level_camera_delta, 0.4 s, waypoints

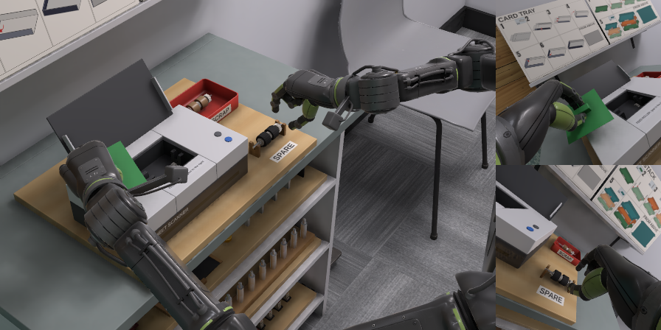R 68 858 1126, -36 89 28, -70 -46 54, 17, tips 15 24 125, 15 69 125, 6 43 74, -10 41 66, -21 39 60. L -231 781 869, -8 80 59, 50 55 -67, 9, tips 16 -36 124, 23 -60 125, 6 -59 126, -10 -44 56, -22 -42 51. Base. Camera 952, 0 66 75, 100 0 0

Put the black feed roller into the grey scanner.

R478532498498501497499t499499500i500500500m500500499r500500500l501500499 L500500500500500500491t502484494i499507498m500508497r500500499l500500500 B500500500
